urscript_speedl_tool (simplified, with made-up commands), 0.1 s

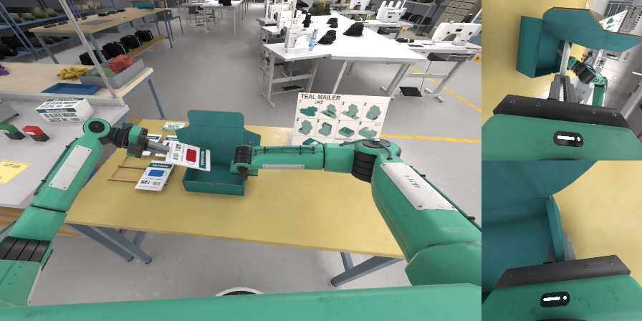R 20 629 504, 3 93 37, 100 0 -10, 9. L -283 451 481, 87 48 10, 48 -88 6, 8. Base. Camera 647, 0 72 69, 100 0 0

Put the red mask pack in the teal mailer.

right: speedl(in_tool([0.000, 0.000, 0.000, 0.00, 0.00, 0.00]), a=5)
right: rq_move(240)
left: speedl(in_tool([0.077, -0.017, 0.199, 0.15, -0.44, 0.24]), a=5)
left: rq_move(255)
set_base([0.000, 0.000, 0.00])
